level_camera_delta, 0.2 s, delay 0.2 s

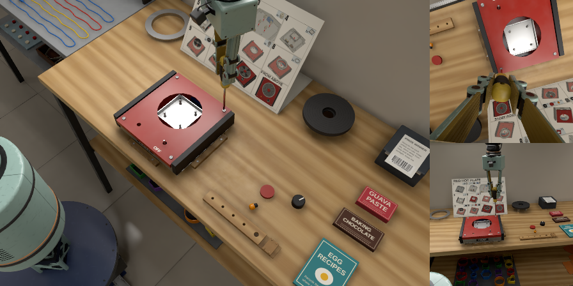R 26 726 692, 0 100 0, -40 0 92, 30. Base. Camera 947, 0 84 55, 100 0 0

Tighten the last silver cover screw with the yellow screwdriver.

R499499500500426500490 B500500500
